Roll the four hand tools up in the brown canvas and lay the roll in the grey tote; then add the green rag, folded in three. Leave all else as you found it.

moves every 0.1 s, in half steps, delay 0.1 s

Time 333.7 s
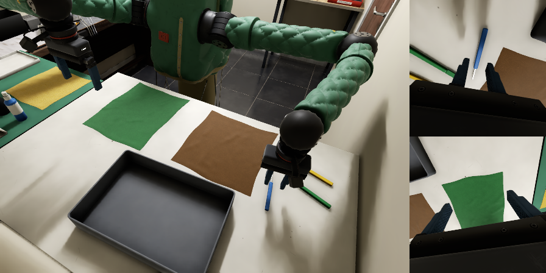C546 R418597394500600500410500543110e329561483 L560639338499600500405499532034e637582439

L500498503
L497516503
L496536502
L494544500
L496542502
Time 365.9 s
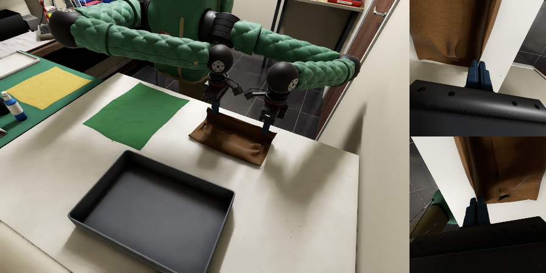C546 R519638415502600503453503412002e395575443 L563638392502600503547497588002e655614469

R453450417510500495500e492506500 L455450419508500494500
R453472412510500495500 L451470410508500494500
R450498412508500494500 L451498410510500495500e438406414
R452522413507500495500 L450522412507500495500e435404423
R456544423507502495500 L458542424507500495500e434414433
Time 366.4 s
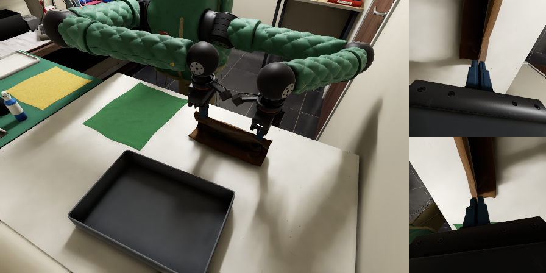C546 R507627393506599512454513412002e391577444 L551628370506599512546486587002e642590445

R464556438507500495500 L466556437507500495500e437438438
R474562457506500497500 L476562454e449466449
R483558471504500498500 L483560471501500499500e457468461
R492550485 L491552486501500499500e467478471
R493540493 L494538495e476490479
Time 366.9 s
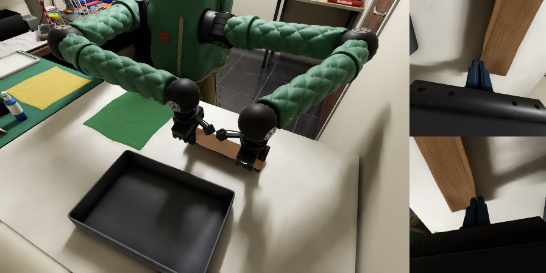C546 R499642378510598518454521414002e391588442 L543642354510598518546480587002e629575432

R497522500 L497520500
R499506501
hold
hold
hold
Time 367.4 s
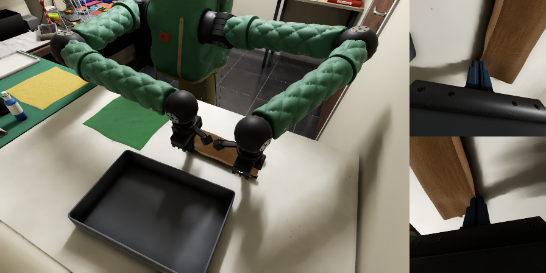C546 R498648376510598518454521414002e391592442 L542648353510598518546480587002e627574430

hold
R499496501500500500518 L499498501500500500518
R499496499 L499496499
R496494496 L496494496
R493486496 L494488495
R489454503 L496478496
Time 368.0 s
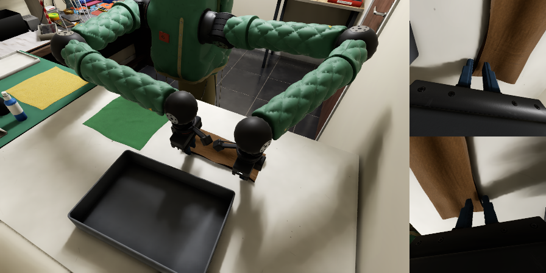C546 R498648375509598518454521414020e391592442 L541648352510598518546479587020e626573430

R481422518500500500516e492464506 L496464502
R452420556e444460520 L492456512
R418434593497500500500e400470533 L487454523499500501500
R395458613494500503500e372482549 L481464536494500503500
R391474617493500505500e373484558 L477478544490500505540
